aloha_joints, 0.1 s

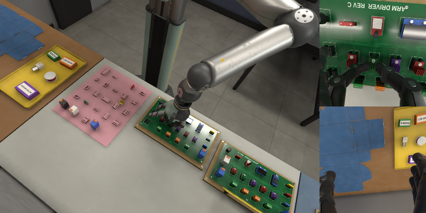R joints -34 136 23 90 -69 37 30, 536 -448 334, 0 0 -100, 0 100 0, 126, tips 0 -75 145, 23 74 147, 0 74 147, -23 74 147. L joints 83 73 -107 110 -65 -7 37, 420 392 49, 1 -8 -100, -5 100 -8, 5, tips 0 12 144, 23 -79 145, 0 -11 146, -23 -87 141. Torso joints 780. Base. Camera 795 484 728, -51 -21 -84, -56 82 13
[1.444, 1.283, -1.859, 1.913, -1.137, -0.114, 0.646, 0.04, 0.000, 0.012, 0.144, 0.023, -0.079, 0.145, 0.000, -0.011, 0.146, -0.023, -0.087, 0.141, -0.593, 2.382, 0.407, 1.569, -1.204, 0.646, 0.530, 1.00, 0.000, -0.075, 0.145, 0.023, 0.074, 0.147, 0.000, 0.074, 0.147, -0.023, 0.074, 0.147, 0.780, 0.000, 0.000, 0.000]

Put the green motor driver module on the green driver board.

[1.427, 1.277, -1.865, 1.899, -1.117, -0.118, 0.636, 0.00, 0.000, -0.007, 0.134, 0.023, -0.079, 0.145, 0.000, 0.021, 0.128, -0.023, -0.090, 0.140, -0.595, 2.384, 0.408, 1.566, -1.203, 0.648, 0.530, 1.00, 0.000, -0.075, 0.145, 0.023, 0.074, 0.147, 0.000, 0.074, 0.147, -0.023, 0.074, 0.147, 0.780, 0.000, 0.000, -0.001]
